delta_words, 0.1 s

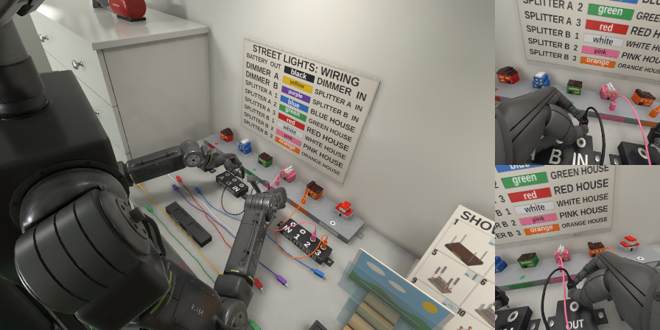R 101 628 648, -25 67 70, 94 -1 34, 1, tips 12 30 105, 13 50 105, 5 38 52, -9 36 47, -18 35 43. L 7 627 747, 69 67 -27, -37 0 -93, 3, tips 13 -28 104, 13 -47 105, 6 -38 53, -8 -35 47, -18 -35 43. Base. Camera 701, 3 62 79, 100 -5 0

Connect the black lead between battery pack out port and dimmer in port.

R left 6 down 6 near 3 tipaway 6 tipright 2 close 1t503511496i502491497m500500500r500500500l500500500 L left 3 down 6 near 6 tipaway 0 close 3t501490497i502509496m500500500r500500500l500500500 B500500500
